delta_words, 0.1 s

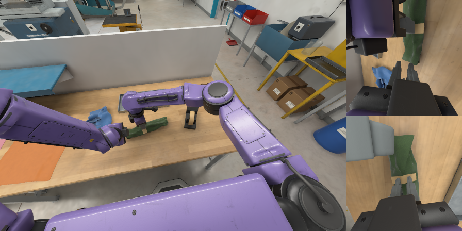R -174 574 330, 0 100 0, -41 0 91, 16. L -253 535 275, -10 82 57, 15 57 -81, 18. Base. Head -10 55. Camera 621, 0 82 57, 100 0 0

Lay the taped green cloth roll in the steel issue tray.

R right 0 L right 0 B500500500
